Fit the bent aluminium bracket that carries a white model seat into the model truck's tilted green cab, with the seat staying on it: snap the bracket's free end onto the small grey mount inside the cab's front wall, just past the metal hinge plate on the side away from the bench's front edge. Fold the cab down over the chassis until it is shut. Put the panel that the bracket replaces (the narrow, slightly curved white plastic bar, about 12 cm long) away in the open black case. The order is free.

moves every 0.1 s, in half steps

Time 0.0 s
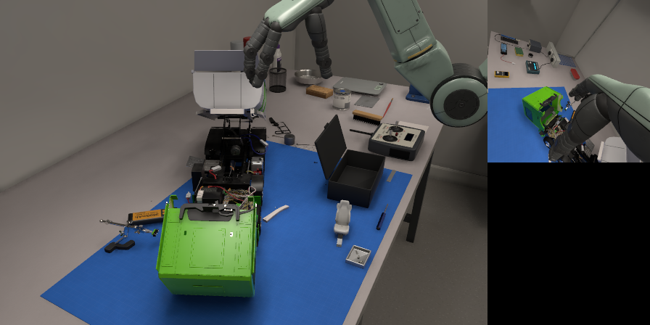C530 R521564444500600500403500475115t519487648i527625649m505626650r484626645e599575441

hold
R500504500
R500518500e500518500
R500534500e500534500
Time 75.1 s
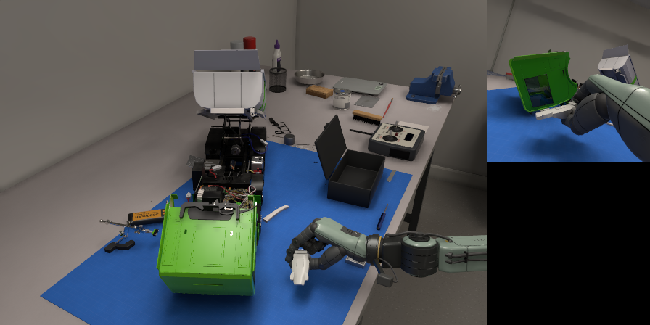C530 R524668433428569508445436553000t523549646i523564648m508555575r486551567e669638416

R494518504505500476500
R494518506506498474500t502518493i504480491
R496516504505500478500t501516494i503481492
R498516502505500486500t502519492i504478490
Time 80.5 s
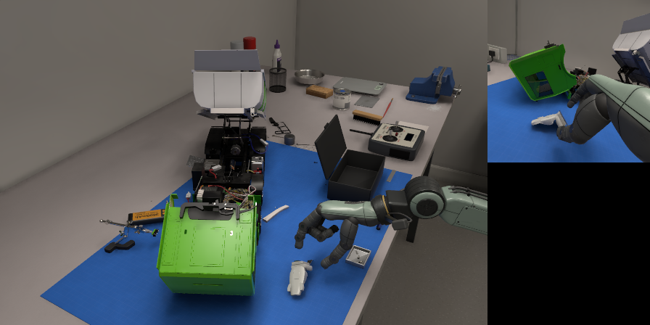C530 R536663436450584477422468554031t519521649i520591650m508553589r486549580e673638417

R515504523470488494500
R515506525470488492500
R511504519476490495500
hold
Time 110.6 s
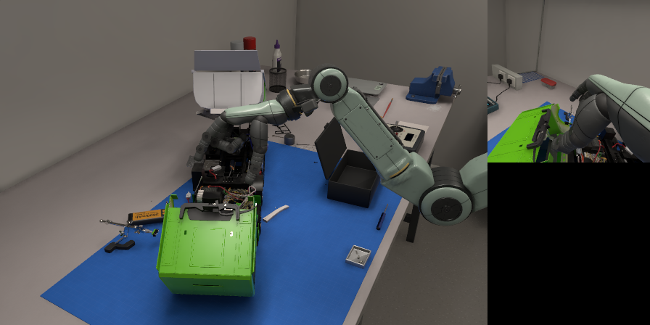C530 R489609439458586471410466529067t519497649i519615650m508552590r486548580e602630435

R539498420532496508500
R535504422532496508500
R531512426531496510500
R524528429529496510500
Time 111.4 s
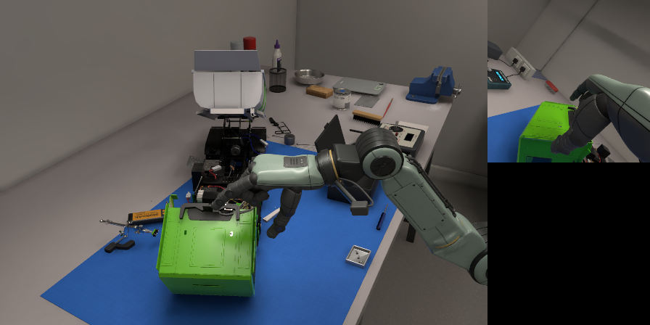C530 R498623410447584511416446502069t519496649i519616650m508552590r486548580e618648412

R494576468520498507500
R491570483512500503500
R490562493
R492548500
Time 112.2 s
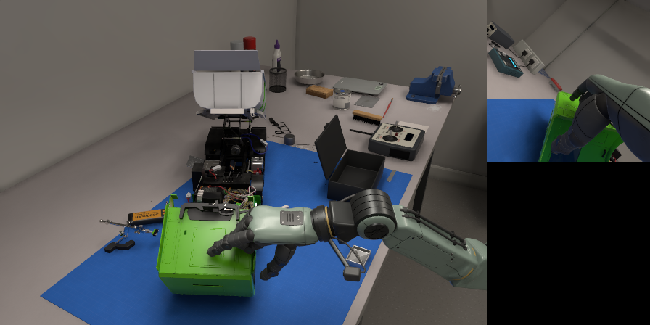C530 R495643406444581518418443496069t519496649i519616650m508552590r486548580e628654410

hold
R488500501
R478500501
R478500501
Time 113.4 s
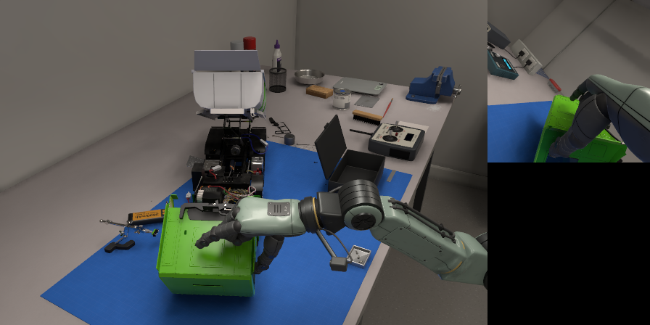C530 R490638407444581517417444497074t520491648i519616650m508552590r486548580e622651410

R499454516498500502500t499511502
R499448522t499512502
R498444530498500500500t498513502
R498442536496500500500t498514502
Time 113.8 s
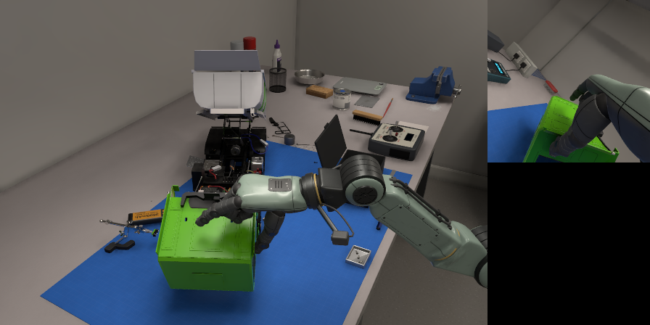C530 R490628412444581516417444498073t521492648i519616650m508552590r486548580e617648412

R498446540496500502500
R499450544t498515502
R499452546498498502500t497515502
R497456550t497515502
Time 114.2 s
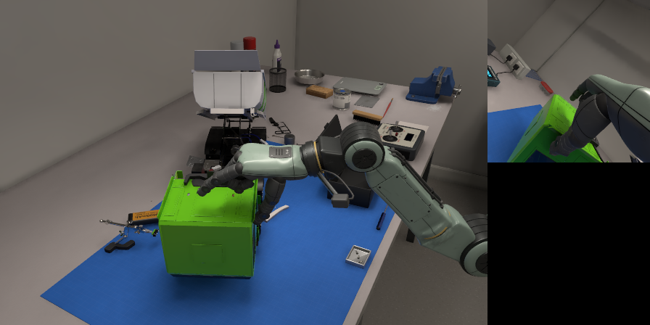C530 R491617420444582513417444499071t520494648i519616650m508552590r486548580e613644417

R497460554498500502500t497516502
R499466558496500502500
R497472556t497517501
R496484536
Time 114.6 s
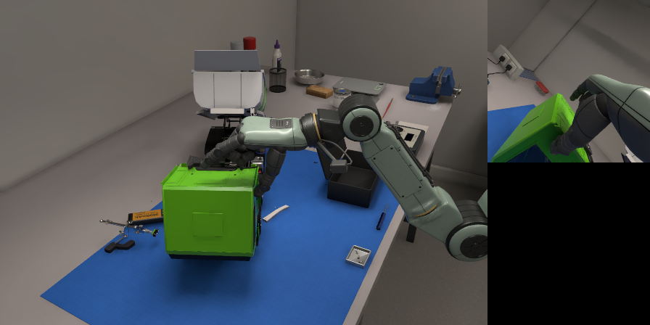C530 R492609432444582511417444501070t519495648i519616650m508552590r486548580e609640423

R493494514
Rt499516502
R492500500500500504500t499517502
hold
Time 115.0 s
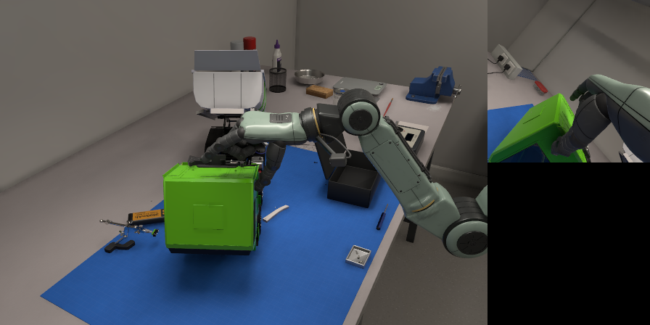C530 R492609433444582511417444501070t518495648i519616650m508552590r486548580e609640424

Rt500518502
R494500504t500518502
R493494516t500519502
R494490532
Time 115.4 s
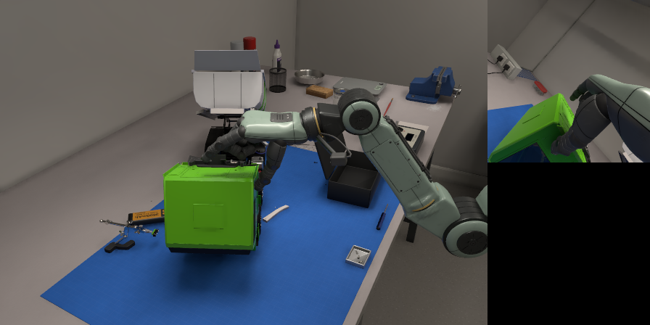C530 R492608435444582511417444501070t519495648i519616650m508552590r486548580e609640425

R495486548498500502500t500519502
R494486560t500519502
R494492562498498504500t500519502
R496496560496498504500
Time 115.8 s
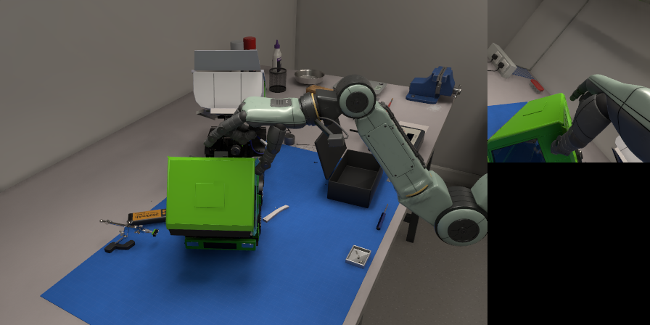C530 R493606446444583509417444502070t519495648i519616650m508552590r486548580e608638432

R494500562t500520502
R494504562498500504500
R494510562498500504500
R494514560498500504500
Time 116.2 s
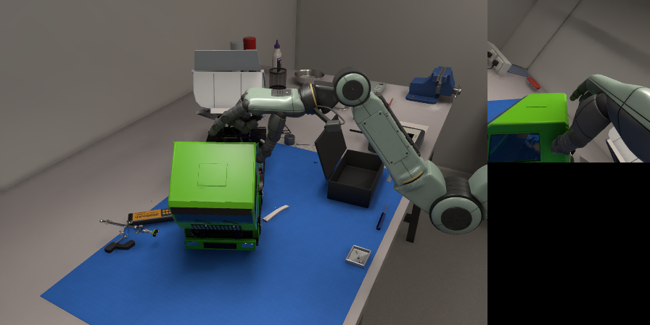C530 R494606459444583507417444504069t519496649i519616650m508552590r486548580e609636440

R493516554498500504500
R493518548498500504500
R492518540
R492514528
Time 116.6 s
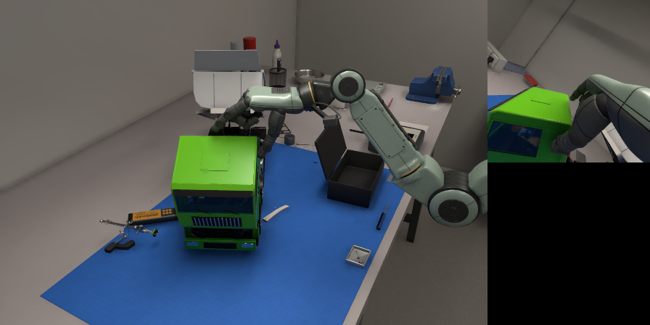C530 R495609470444583505417444505069t519496649i519616650m508552590r486548580e611636445

R491510513
R490504503500500504500
Rt500520502
hold
R490504501
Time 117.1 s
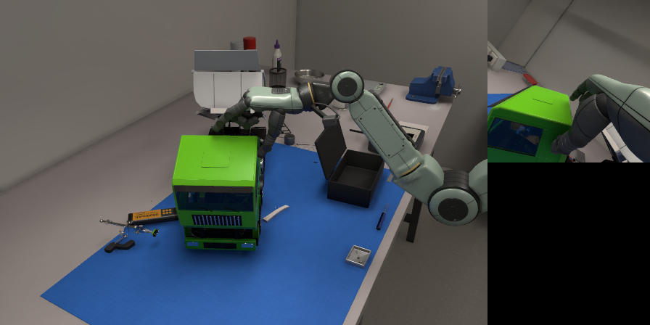C530 R495610472444583505417444505069t519496649i519616650m508552590r486548580e611636446

R491508510
R491514519500500504500
R490518525
R490520527500500504500
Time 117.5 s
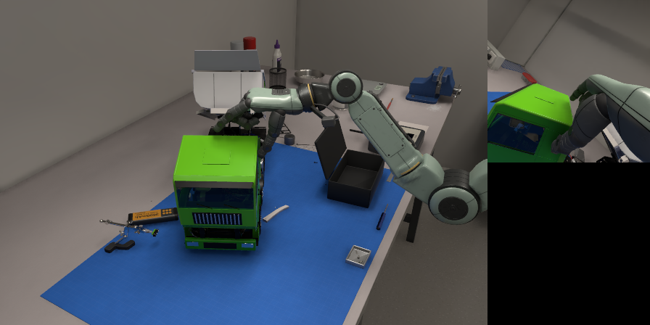C530 R496612476444583505417444506069t519496649i519616650m508552590r486548580e612637448

R490522525498500504500t501520502
R492522526
R491520521
R491518517500500504500
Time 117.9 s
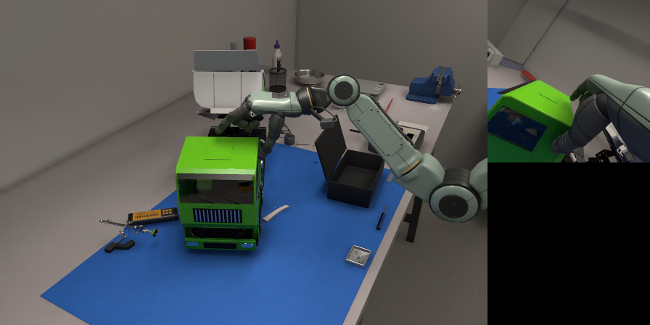C530 R496617481444583504417444506069t519496649i519616650m508552590r486548580e614637450

R491516513
R489514511
R490510507t503520502
R492512508500500504500
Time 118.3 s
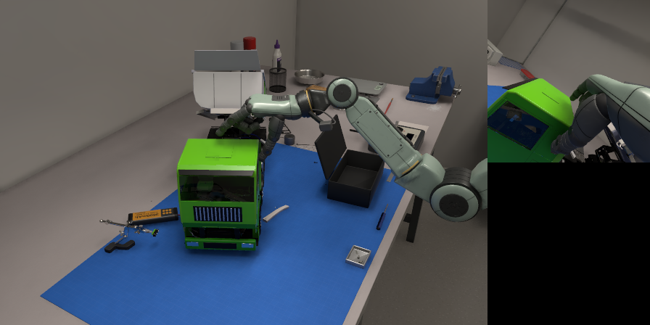C530 R496619484444583503417444507069t520496649i519616650m508552590r486548580e615638451

R490514507
R488516507
R487520509
R488520507500500504500
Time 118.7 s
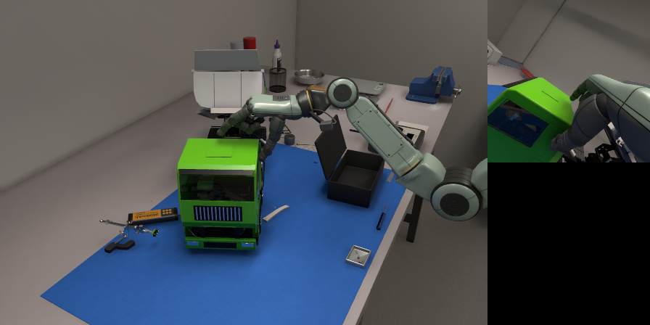C530 R497620486444583503417444507066t522499649i519616650m508552590r486548580e615638452

R486520505t498517502
Rt498515501
hold
Rt498514501
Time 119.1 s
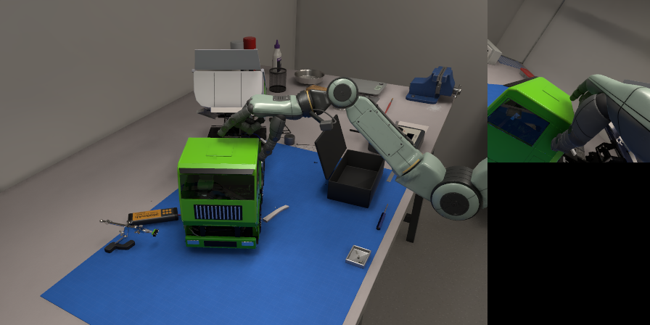C530 R497620486445583503417445508066t520499649i519616650m508552590r486548580e616638452

Rt498513501
hold
R492516500t498512501
R502516498
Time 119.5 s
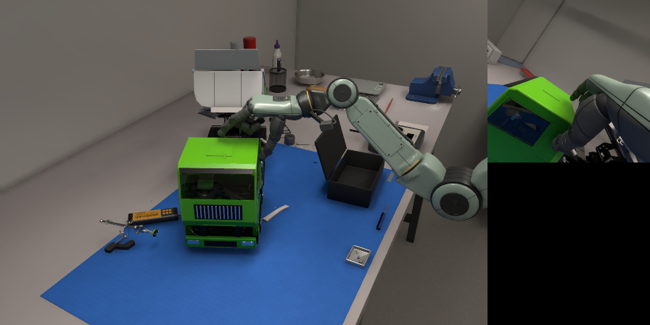C530 R497621486445583503417444508065t519500649i519616650m508552590r486548580e616638452

R516514499
R532512498500500504500t499507501
R552506497498504502500t499502501
R568502494496508498500t501492500
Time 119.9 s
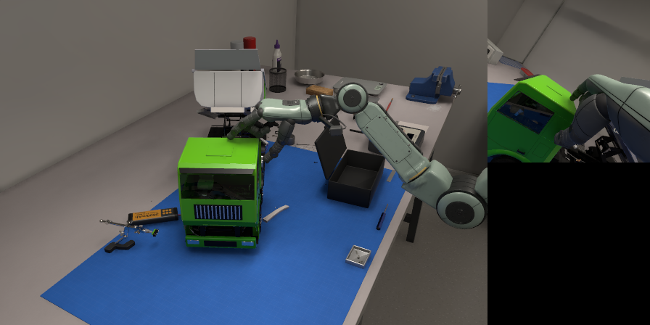C530 R504623486444583503418444509056t518509650i519616650m508552590r486548580e621643450

R583502493494510494500t501489499
R589504493492512492500t501490498
R576504495494512492500
R554504495496508494500
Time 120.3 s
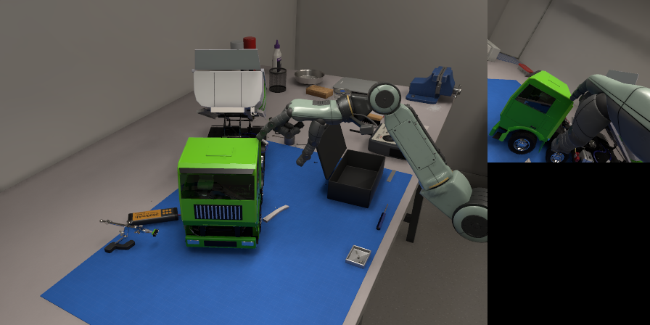C530 R522623484447585504417448519067t519498649i519616650m508552590r486548580e630650447

R528502498498504496500
hold
hold
R500500500
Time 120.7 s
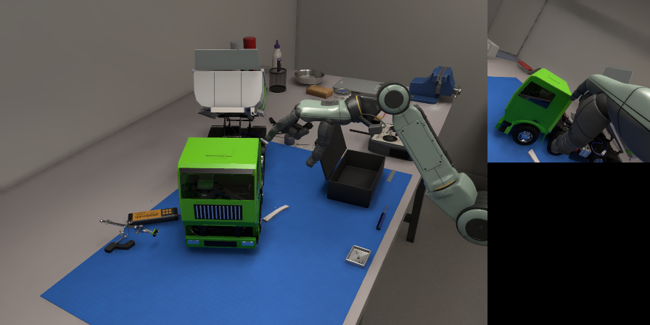C530 R526624484449586504416449521068t519497649i519616650m508552590r486548580e632651447

Rt501499500
Rt501498500i500501500
Rt500496500i500504499
Rt500493500i500507499
Rt500492499i500508498
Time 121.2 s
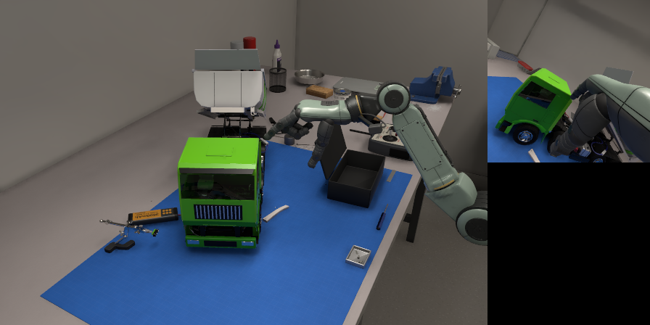C530 R526624484449586504416449521078t519491648i519622649m508552590r486548580e632651447

Ri500505499
hold
hold
hold
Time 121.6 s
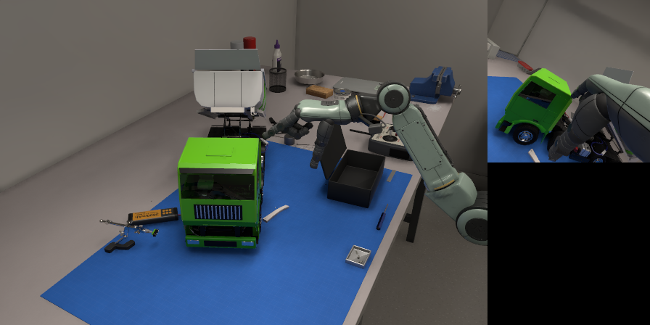C530 R526624484449586504416449521083t519487648i519625648m508552590r486548580e632651447

R503506510496506496500t500501501i500498501
R509514521492512492500t500505501i500495501
R514522531491518489500t500508501i500492501
R518528541489524485500t500510501i500490501
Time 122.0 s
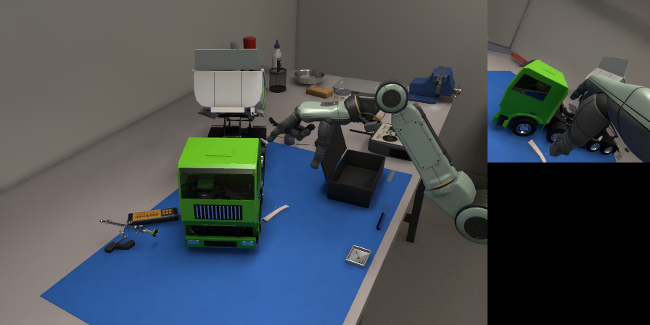C530 R529628490455589504416457533072t520494649i519618650m508552590r486548580e632651448

R516532541489526485500t500510500i500490500
R512534535489526485500t500510500i500490500
R506538526489526483500t500511500i500490500
R501542520489526483500t500510498i500490495
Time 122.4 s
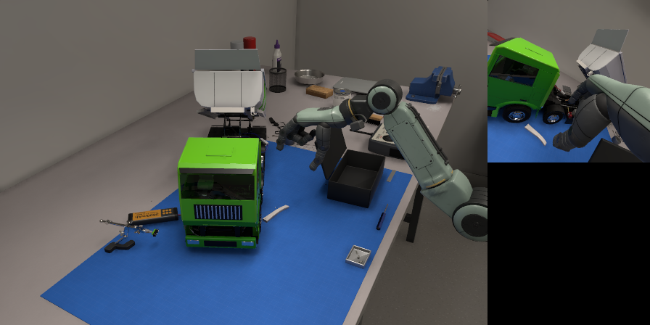C530 R532636497467594503420471553052t520507649i519604650m508552590r486548580e630650448

R495546512489526483500t500510493i500489490
R492550508489526483500t501511486i502490485
R490552501489526485500t502510482i502491485
R488552501489524485500t502508487i502491491
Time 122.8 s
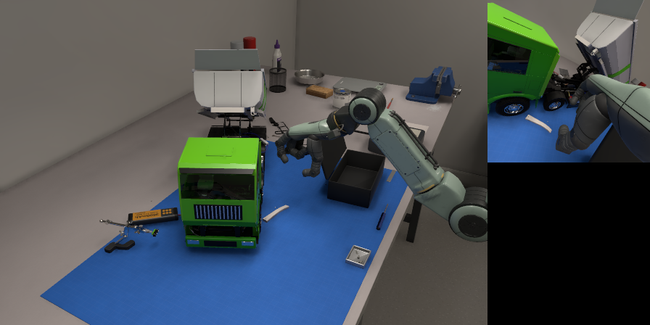C530 R530648498479598499430486570030t522521632i522589632m508552590r486548580e627648446

R486550501491522485500t501507493i502491496
R488546501493518488500t500508498i501494499
R488544501494514492500t500508500i501495500
R488542501496510496500t500499500i500498499m500500499r500500499
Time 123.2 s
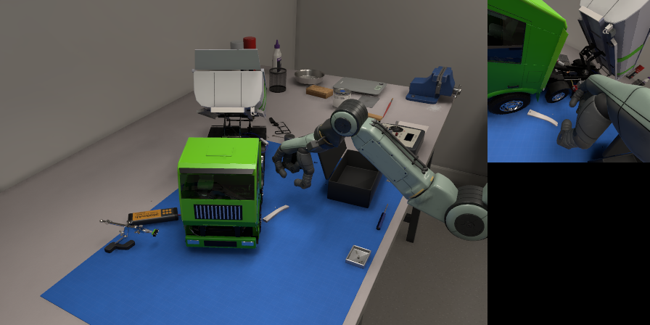C530 R528658498487599495439496579018t522530629i523581630m508552590r486548580e623646445

R488540501496508496500t500498500i500499500m500501500r500500501
R488538501498506496500t500501499i500499500r500500501
R488538501498504498500t500504500r500500501
R488536499498504498500
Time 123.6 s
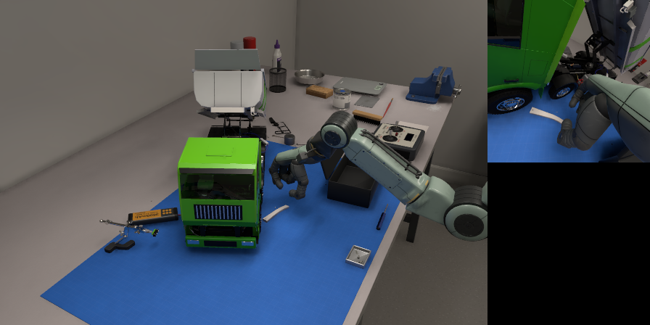C530 R525667499489599493442499582017t522531629i523581630m508553589r486548580e622646445

R490528499t501505498i501494498m500500498r500500498
R494520500500502500500t501500500i500499500m500499500r500500499
R498510500t500501500i500498500
Ri499503501m500500501r500500501
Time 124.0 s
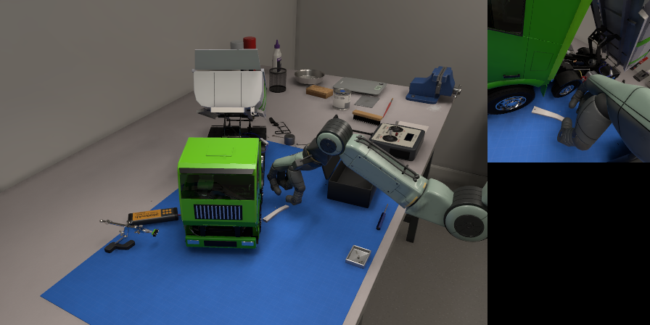C530 R524671499490599493443500582013t523533628i523578630m508552589r486548579e622646444

R500500500
hold
R500502500t500499500
R500510500500502500500
R500518500
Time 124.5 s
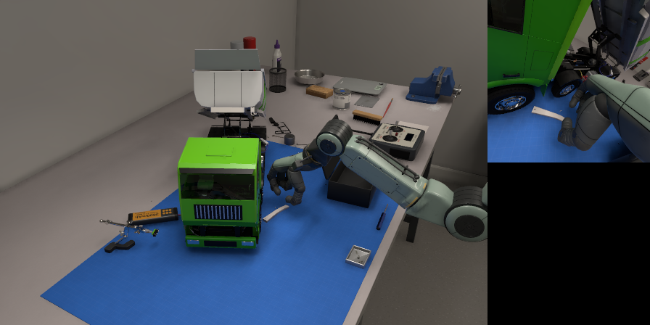C530 R524672499490599493444500583015t522533628i523580630m508552589r486548580e622646444

R500528500
R500532502
R502530500
R500522500
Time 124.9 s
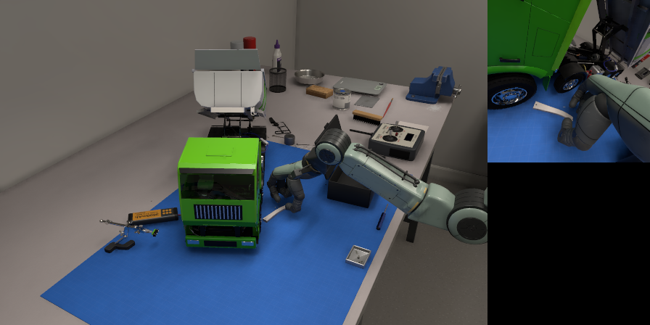C530 R524678499490599493444500583015t522532628i523580630m508552589r486548580e624648443

hold
R500502500
hold
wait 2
R500502500
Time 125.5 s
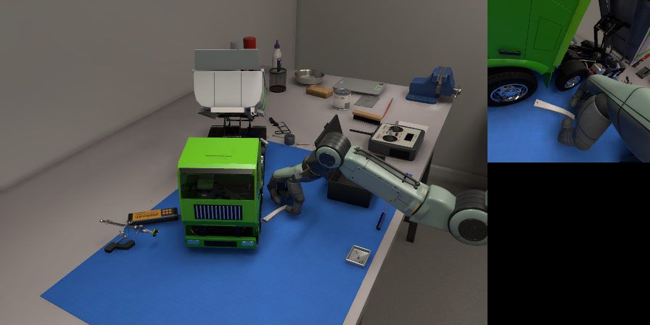C530 R524680499490599494444500583015t522532628i523580630m508552589r486548580e624648443

R500504500
R500504500
R500504500
R500506500
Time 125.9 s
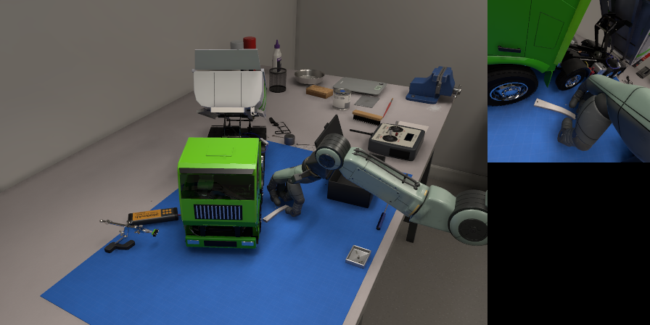C530 R524681499490599494444500583015t522532628i523580630m508552589r486548580e624648443

hold
R500504498
hold
R500500500
Rt500500501
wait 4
Rt500501500i500499500
Rt500505500i501495500
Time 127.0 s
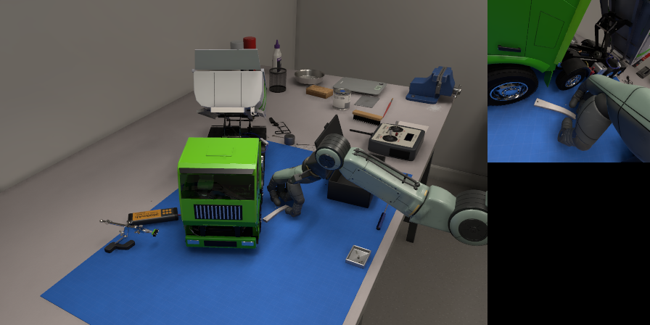C530 R524681499490599493444500583014t522533629i523580630m508552589r486548580e624648443

hold
Ri501495500
Ri500495500
Ri500495500
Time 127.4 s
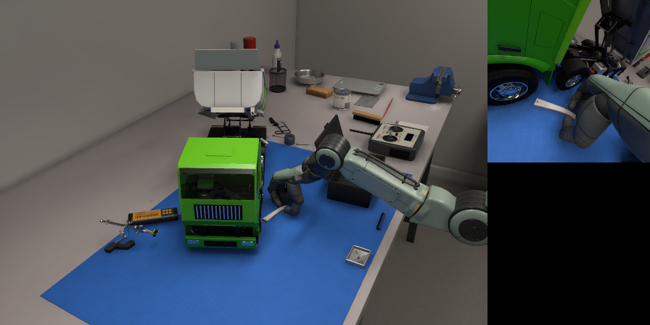C530 R524681499490599494444500583006t522538629i524573631m508552589r486548580e624648443

Rt500501500i500495500
Rt500502500i501495500
Rt500503500i501495500
Rt500504500i501495500
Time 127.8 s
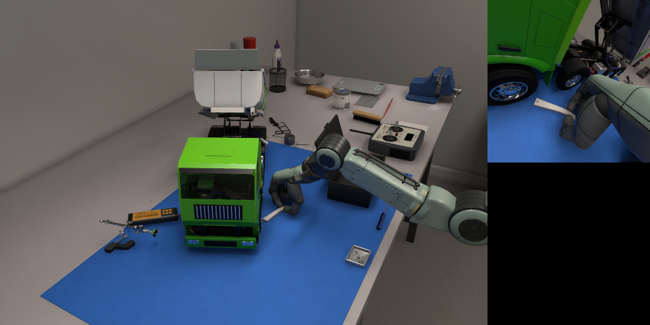C530 R524681499490599494444500583001t522540629i525567631m508552589r486548580e624648443

Rt500504500i500495500
Rt500499500i499500500
R500500498t500501499i500498499m500500499r500500499
Rt500504498i501496497m500500496r500500496
R500500500
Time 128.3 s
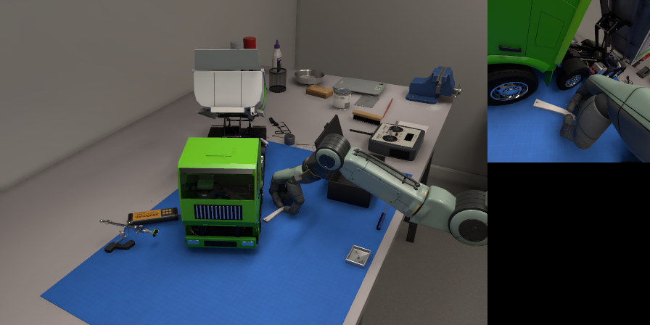C530 R524681499490599493444500583000t522541628i525566631m508552588r486548579e624648443

Rt501506498i501495498m500500496r500500496
Rm500500496r500500497
Rm500500496r500500497
Rm500500496r500501497
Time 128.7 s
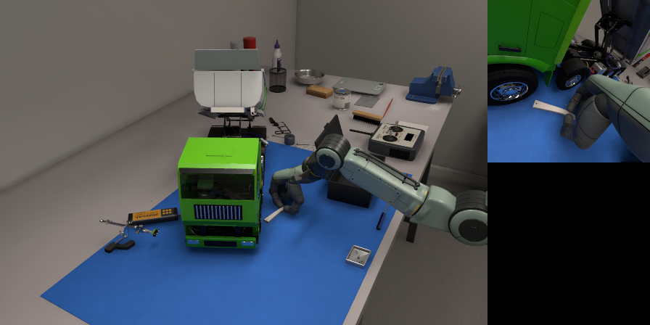C530 R524681499490599494444500583000t522541628i525566631m508553582r487548574e624648443

Ri501495497m500500496r500501497
R500498500
R500494500m500500497r500501497
R502490500
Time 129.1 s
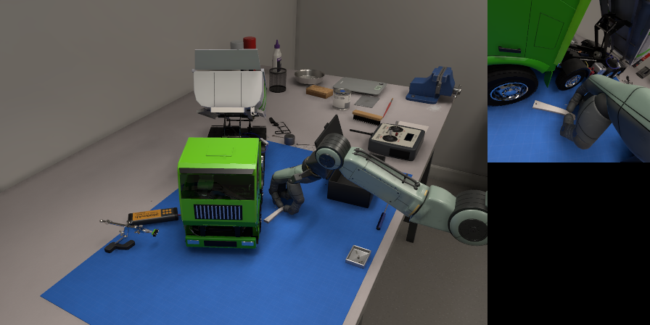C530 R524680499490599494444500583000t522542628i525566631m508553578r486550570e624648443

R502486500m500501498r500501497
R504480500
R506474498
R508470498
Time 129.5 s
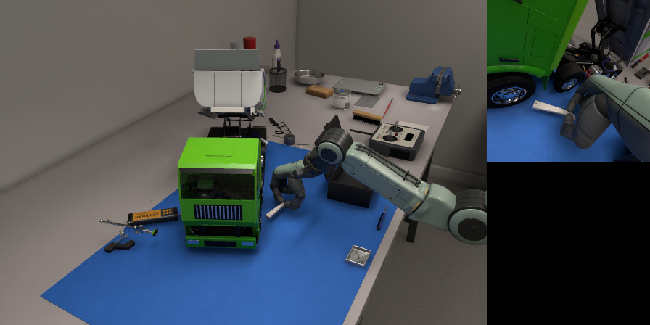C530 R525676499489599494444499583000t522542628i525566631m508554576r486551568e624648443

R510468499
R508472500
R506480500
R504488500
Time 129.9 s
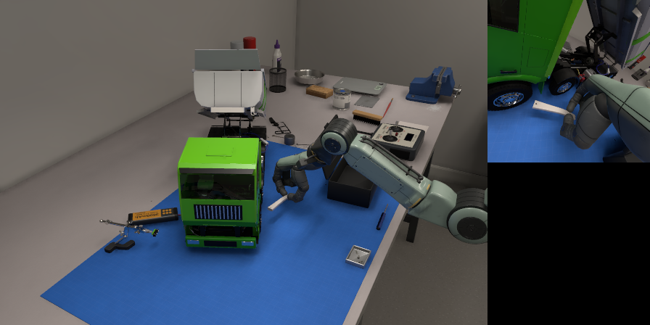C530 R526670499489599494444499583000t522542628i525566631m508554576r486551568e624647444

hold
hold
hold
R500498498
R500486498e498486500
